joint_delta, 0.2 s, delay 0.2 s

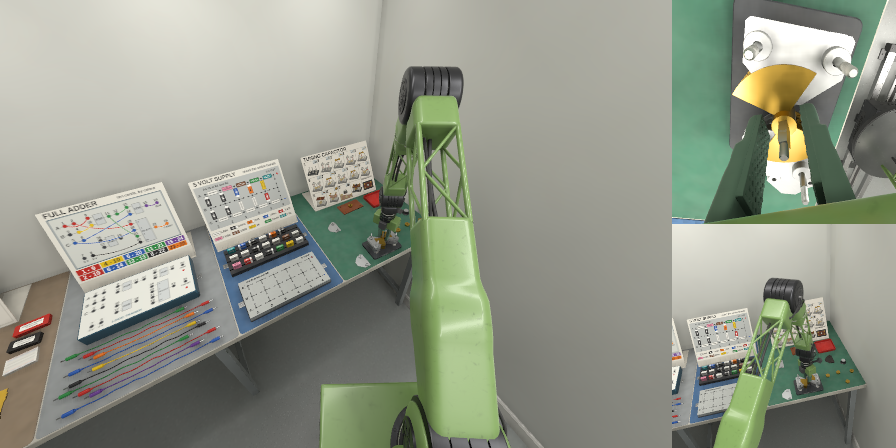R joints 4 55 109 1 16 34, 827 -47 62, 1 0 -100, -62 -79 -1, 28. Torso joints 816. Base. Head -1 44. Camera 22 193 919, 72 -1 -69, -2 -100 0

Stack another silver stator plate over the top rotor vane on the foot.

R500480503499517501500 B500500500 E499500
